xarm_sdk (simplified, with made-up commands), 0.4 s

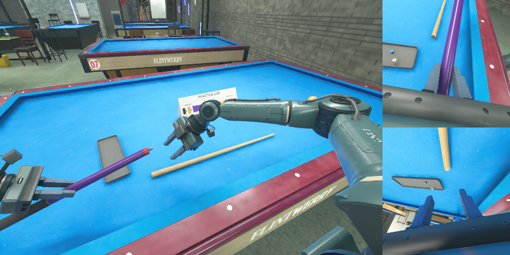R 525 -139 157, 24 60 -76, -93 -8 -35, 50. L 498 172 146, 0 -83 -56, -100 0 0, 23. Base. Head -24 36. Camera 110 -35 561, 74 -33 -59, -41 -91 0
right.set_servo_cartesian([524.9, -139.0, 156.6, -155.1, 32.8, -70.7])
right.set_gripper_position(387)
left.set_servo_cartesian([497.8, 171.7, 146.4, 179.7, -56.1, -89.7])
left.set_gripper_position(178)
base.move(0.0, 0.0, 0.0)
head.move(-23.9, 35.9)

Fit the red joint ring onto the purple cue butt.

right.set_servo_cartesian([555.2, -168.3, 93.6, -173.9, 40.5, -84.7])
left.set_servo_cartesian([497.7, 172.0, 147.1, 179.7, -55.9, -89.7])
left.set_gripper_position(4)
